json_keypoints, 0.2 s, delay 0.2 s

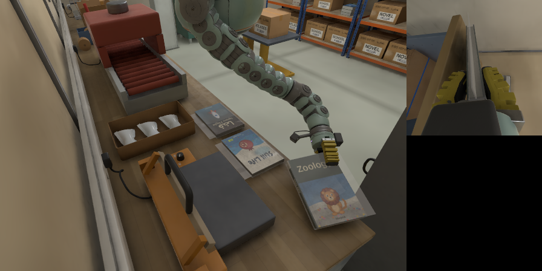R 412 443 80, 93 22 -30, 29 8 95, 20. Camera 983 256 630, -72 -27 -64, -30 95 -7
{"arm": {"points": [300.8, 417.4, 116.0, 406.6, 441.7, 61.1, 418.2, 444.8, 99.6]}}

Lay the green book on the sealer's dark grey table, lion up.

{"arm": {"points": [311.7, 402.9, 129.9, 423.1, 427.5, 90.7, 428.4, 429.0, 114.0]}}
